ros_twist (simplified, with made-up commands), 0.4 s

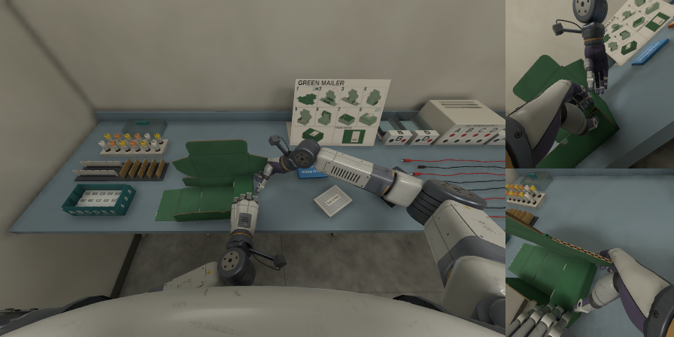R 490 -10 86, -45 61 -66, 88 19 -43, 94, tips 15 -5 124, 22 103 125, 4 104 124, -13 99 122, -27 96 107. L 390 9 79, 59 2 -81, -80 15 -58, 26, tips 15 -29 124, 21 -73 125, 4 -66 124, -12 -64 122, -27 -66 109. Base. Head 0 52. Camera 124 0 636, 62 0 -79, 0 -100 0

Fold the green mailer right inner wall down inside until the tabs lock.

right_twist: {linear: {x: 0.000, y: 0.000, z: 0.000}, angular: {x: 0.00, y: 0.00, z: 0.00}}
right_gripper: {position: 0.079}
right_thumb: {thumb_x: 0.000, thumb_y: 0.000, thumb_z: 0.000}
right_index: {index_x: -0.001, index_y: -0.006, index_z: 0.001}
right_middle: {middle_x: 0.002, middle_y: -0.007, middle_z: 0.000}
right_ring: {ring_x: 0.000, ring_y: 0.000, ring_z: 0.000}
right_little: {little_x: 0.000, little_y: 0.000, little_z: 0.000}
left_twist: {linear: {x: 0.003, y: 0.004, z: -0.014}, angular: {x: 0.00, y: 0.00, z: 0.00}}
left_gripper: {position: 0.009}
left_thumb: {thumb_x: -0.001, thumb_y: -0.007, thumb_z: -0.002}
left_index: {index_x: 0.000, index_y: 0.004, index_z: -0.001}
left_middle: {middle_x: 0.000, middle_y: 0.000, middle_z: 0.000}
left_ring: {ring_x: 0.000, ring_y: 0.000, ring_z: 0.000}
left_little: {little_x: 0.000, little_y: 0.000, little_z: 0.000}
cmd_vel: {linear: {x: 0.000, y: 0.000}, angular: {z: 0.000}}
head: {pan: 0.00, tilt: 0.00}
